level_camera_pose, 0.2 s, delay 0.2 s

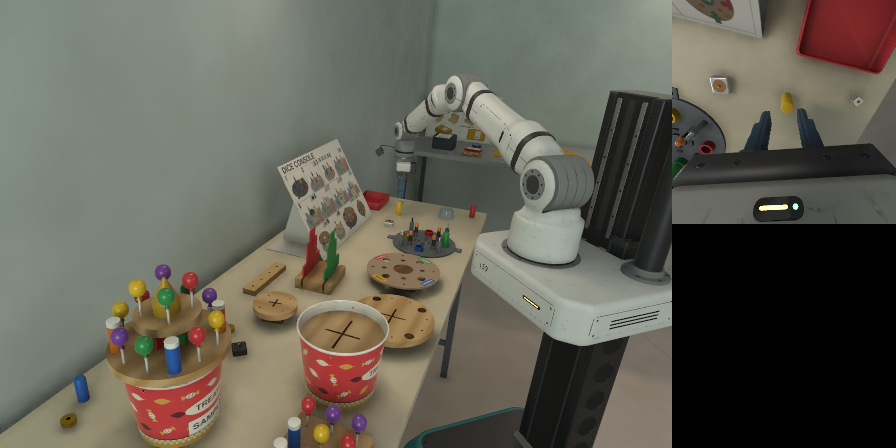R 254 554 1633, 0 100 -1, 10 1 99, 34. Base. Camera 642, 1 39 92, 100 -4 0
R564639658500600499510501599034 B500500500

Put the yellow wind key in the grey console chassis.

R563639659500600500510500599034
